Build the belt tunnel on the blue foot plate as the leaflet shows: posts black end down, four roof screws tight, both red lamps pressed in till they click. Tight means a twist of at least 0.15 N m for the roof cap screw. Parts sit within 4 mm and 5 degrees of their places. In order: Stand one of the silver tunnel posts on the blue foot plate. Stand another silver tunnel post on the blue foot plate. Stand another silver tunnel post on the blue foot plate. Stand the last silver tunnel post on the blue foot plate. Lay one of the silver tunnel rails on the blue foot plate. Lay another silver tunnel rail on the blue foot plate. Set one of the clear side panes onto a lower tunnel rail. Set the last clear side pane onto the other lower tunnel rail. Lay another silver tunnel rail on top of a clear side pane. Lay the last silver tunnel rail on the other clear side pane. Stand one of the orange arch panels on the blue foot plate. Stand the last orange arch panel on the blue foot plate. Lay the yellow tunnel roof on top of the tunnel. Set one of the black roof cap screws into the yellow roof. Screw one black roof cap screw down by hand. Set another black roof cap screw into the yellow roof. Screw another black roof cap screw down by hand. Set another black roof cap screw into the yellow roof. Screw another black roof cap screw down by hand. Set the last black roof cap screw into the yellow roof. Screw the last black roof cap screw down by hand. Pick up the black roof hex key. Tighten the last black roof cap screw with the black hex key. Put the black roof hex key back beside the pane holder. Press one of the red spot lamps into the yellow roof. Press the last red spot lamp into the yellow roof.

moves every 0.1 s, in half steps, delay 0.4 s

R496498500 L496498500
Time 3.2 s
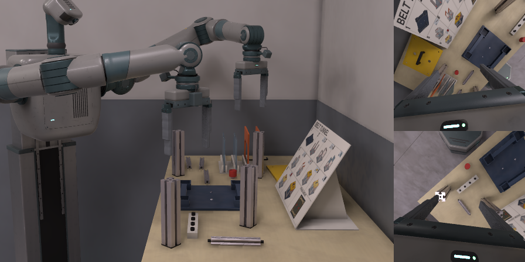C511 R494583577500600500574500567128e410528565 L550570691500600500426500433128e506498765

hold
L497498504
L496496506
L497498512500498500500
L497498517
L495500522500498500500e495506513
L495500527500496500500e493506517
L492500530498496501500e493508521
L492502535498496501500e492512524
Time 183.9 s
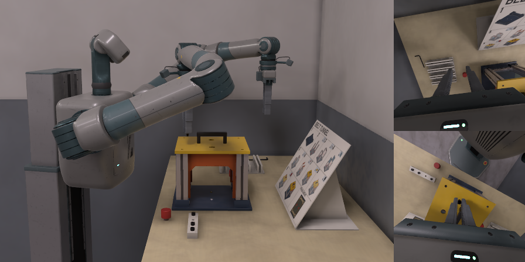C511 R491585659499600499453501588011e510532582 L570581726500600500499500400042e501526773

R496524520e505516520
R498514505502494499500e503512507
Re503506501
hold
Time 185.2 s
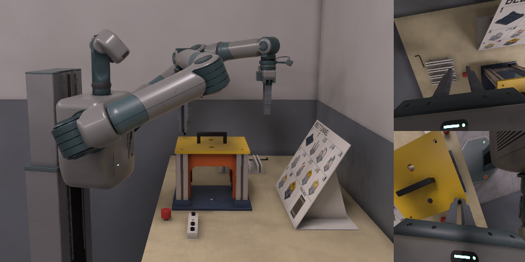C511 R489591681500600500414500551011e509531599 L570581726500600500499500400042e501526773

R497508499
hold
hold
R499500498
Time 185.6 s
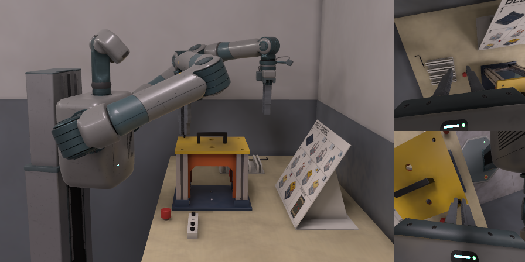C511 R489593681500600500414500551011e509532599 L570581726500600500499500400042e501526773

hold
R497502499
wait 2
R497502499
R497500499
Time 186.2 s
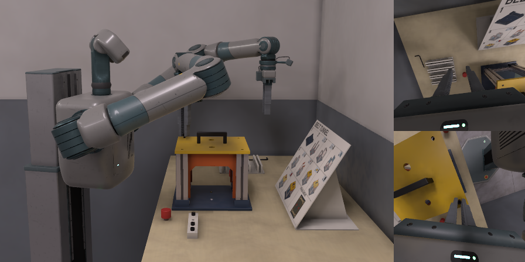C511 R489594681500600500414500551011e510533599 L570581726500600500499500400042e501526773

R497502499
hold
hold
R499502498500546500500
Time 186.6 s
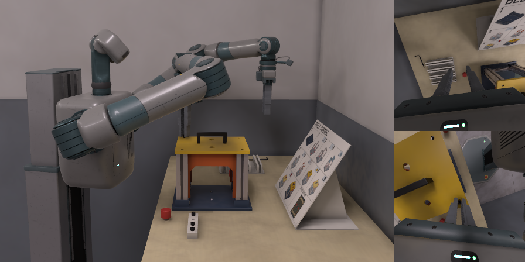C511 R489595681500600500414500551011e510533599 L570581726500600500499500400042e501526773

R499502498500592500500e484464494
R499502498500630500500
R499502498500642500500
R499502498500646500500e467436496
R499502498500648500500
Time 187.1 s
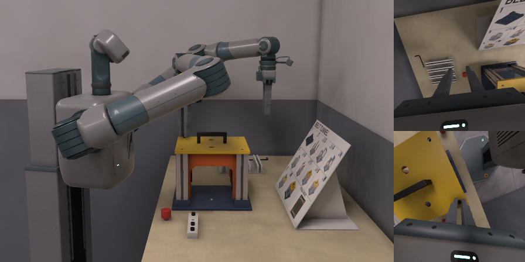C511 R489595681500600500426500567011e509531599 L570581725500600500499500400042e501526773

R499502498500648500500
R499502498500648500500e453432505
R499502498499648498500
R499502498499648498500
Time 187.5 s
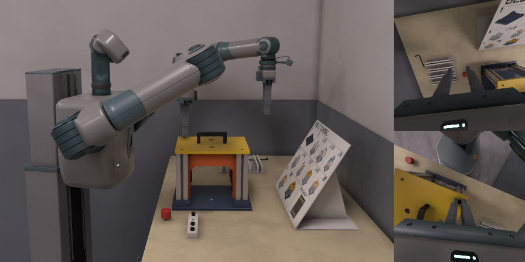C511 R489595681500600500498500600011e503520598 L570581726500600500499500400042e501526773

R499502498499648498500e439430516
R499502498500648500500
R499502498500648500500e430432525
R499502498499648498500
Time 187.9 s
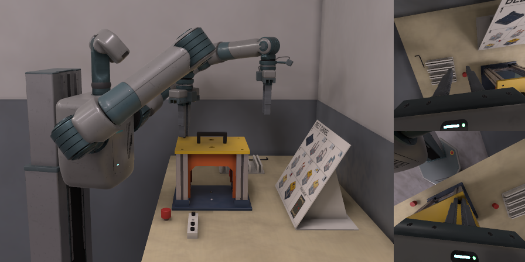C511 R489595681500600500573500568011e495509599 L570581726500600500499500400042e501526773

R499502498499646498500
R499502498499646498500e417442540
R498502496499642498500
R499502498499640498500e435464536
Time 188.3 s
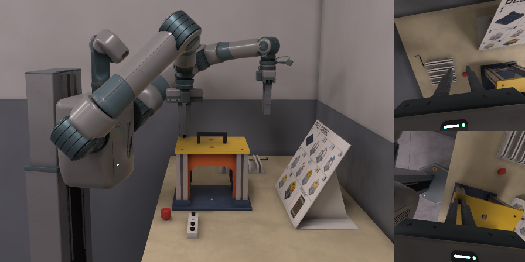C511 R489595681499600500600501502011e487500601 L570581726500600500499500400042e501526773

R499502498499636498500e465482524
R499502498500634500500e486494513
R499502498500606500500e492498511
R499502498500566500500
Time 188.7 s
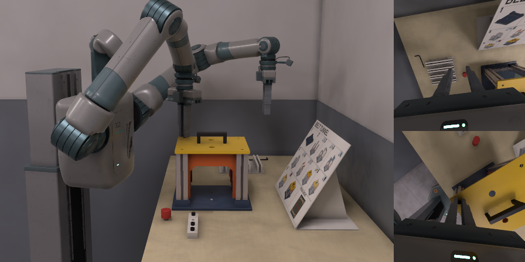C511 R489595681500600500562500421011e471488607 L570581726500600500499500400042e501526773

hold
hold
hold
hold
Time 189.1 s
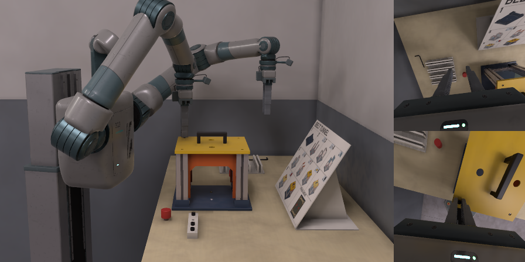C511 R489595681500600500503500400011e468487609 L570581726500600500499500400042e501526773

R497498499500500500500
hold
hold
hold
R497500499499450498510
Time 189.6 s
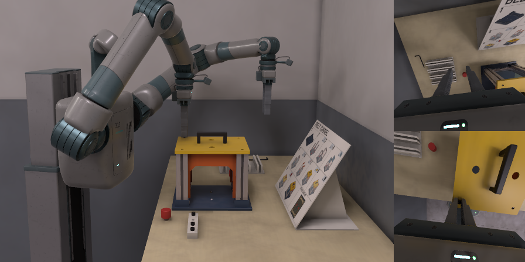C511 R489595681499600500498500400011e468487609 L570581726500600500499500400042e501526773

R496502497500404500508
R498502496500368500500
R499500498502356499500
R499498498502352499500e585564468
R497498499502350499500
R497498499500350500500
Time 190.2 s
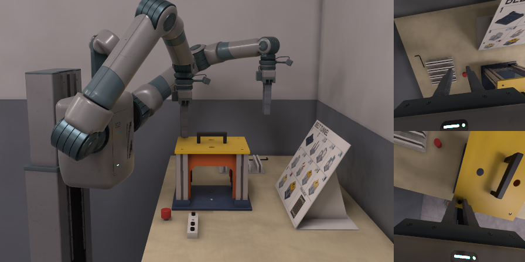C511 R488595681500600500529500404019e475491606 L570580726500600500499500400042e501526773

R497498499500350500500e572576483
R499498498500352500500
R499498498500352500500
R497498499500352500500e556576495
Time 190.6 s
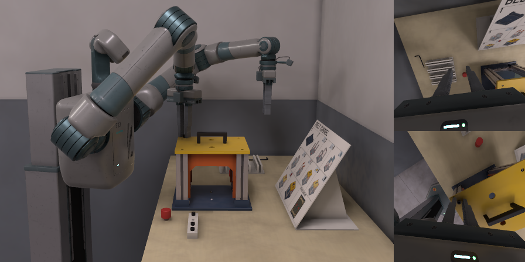C511 R489595681500600500586500449019e486499601 L570581725500600500499500400042e501526773

R497498499500350500500
R497498499500350500500
R497498499500350500500e542572504
R497498499500350500500
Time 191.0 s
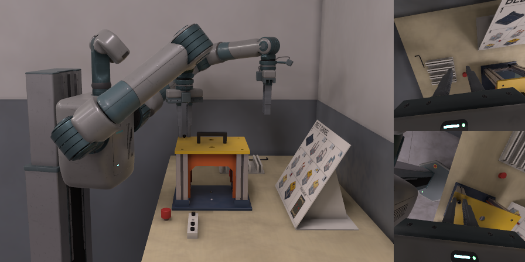C511 R489595681500600500595500532019e497511598 L570581726500600500499500400042e501527773

R497498499500350500500
R496500497500350500500e530566512
R497500499499350498500
R497498499499350498500
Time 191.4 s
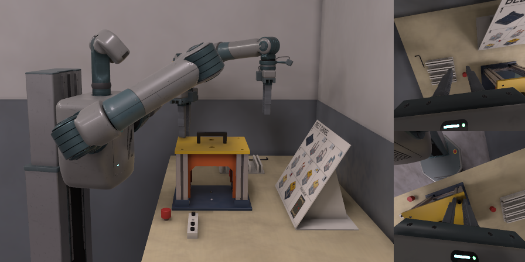C511 R489595681500600500528500596019e506526598 L570581726500600500499500400042e501526773

R497498499500350500500
R497498499500352500500
R496498497500358500500
R496498497500398500500e508534512
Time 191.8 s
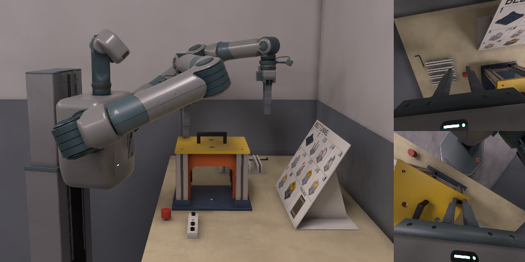C511 R489595681500600500455500589019e510534599 L570581726500600500499500400042e501526773

R498498496499444498500
R499498498
R497498499
hold
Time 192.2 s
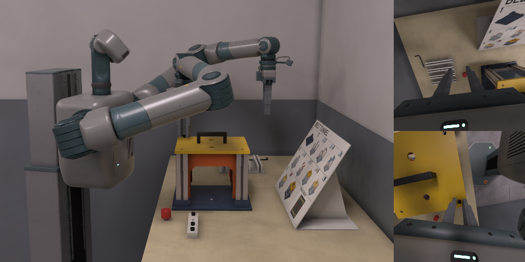C511 R489595681499600500401499517019e514546602 L570581726500600500499500400042e501526773

hold
R497500499500548500481
R497500499500594500500
R499498498500632500500
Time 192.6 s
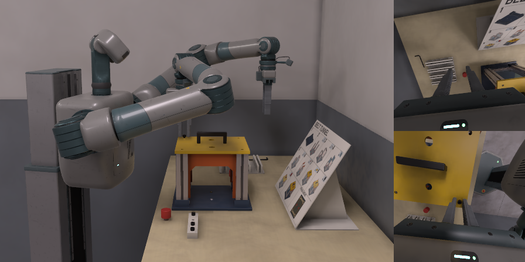C511 R489595681500600500400500501019e514545603 L570581726500600500499500400042e501526773

R499498498500644500500
R499498498500648500500e481442485
R499498498500650500500
R497498499502650499500
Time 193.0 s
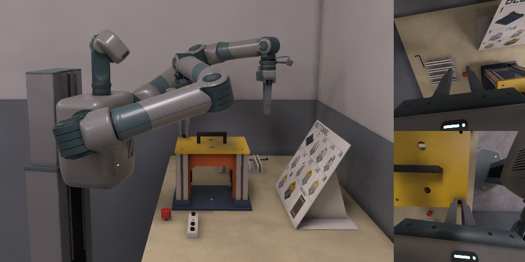C511 R489595681500600500405500531012e513542602 L570581726500600500499500400042e501526773

R499498498499650498500
R499498498499650498500e467434491
R499498498500650500500
R499500498499650498500
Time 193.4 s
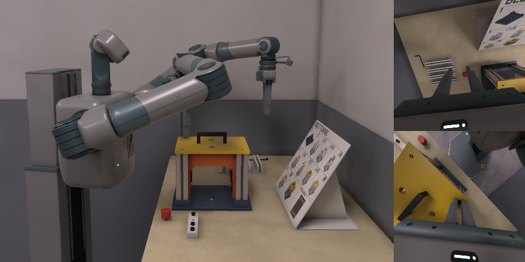C511 R489595681499600500460500592012e509532599 L570581726500600500499500400042e501526773

R499500498499650498500e457430498
R499500498499650498500
R499500498499650498500
R499500498499650498500
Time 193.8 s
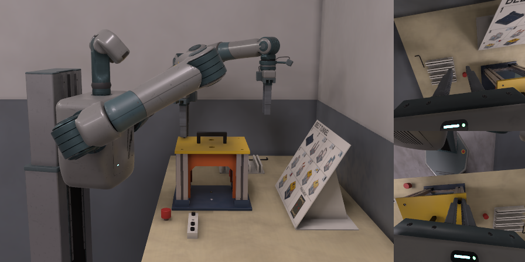C511 R489595681499600500533501594012e505524598 L570581726500600500499500400042e501527773

R499500498501650497500e439428512
R499500498501650497500
R499500498501650497500e426428522
R499500498500650500500
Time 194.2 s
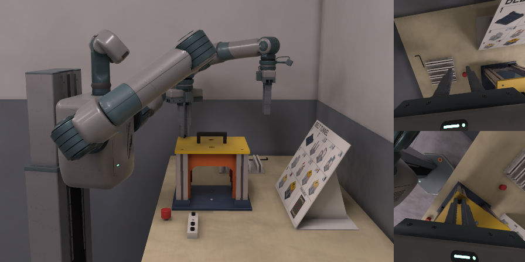C511 R489595681499600499596501526012e495509599 L570581726500600500499500400042e501527773

R499500498500650500500
R499500498499650498500e414440542
R499500498499642498500
R499498498499602498500
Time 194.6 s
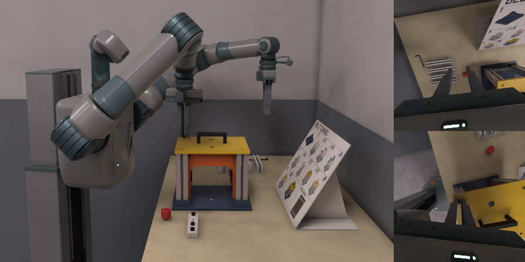C511 R489595681500600500583500444012e484497602 L570581726500600500499500400042e501527773

R499498498499556498500
hold
hold
hold
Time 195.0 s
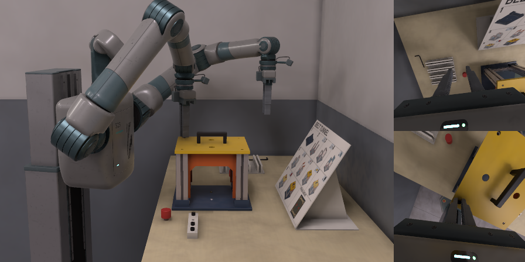C511 R489595681499600500515501401012e471488607 L570581726500600500499500400042e501527773

hold
R499498498500452500510
R497498499500404500508
R498500496500368500500e579552466
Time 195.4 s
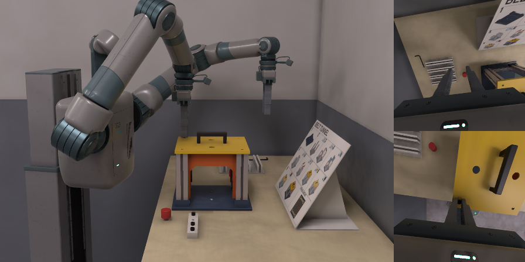C511 R489595681500600500499500400012e469487608 L570581726500600500499500400042e501526773

R499500498500356500500
R497500499500352500500
R497498499502350499500
R497498499502350499500e576572479
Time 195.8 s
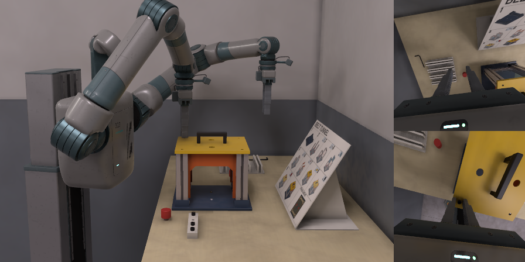C511 R489595681500600500529500404020e476492605 L570581726500600500499500400042e501527773

R497498499502352499500
R497498499500352500500
R497498499500352500500
R497500499500350500500e555576498
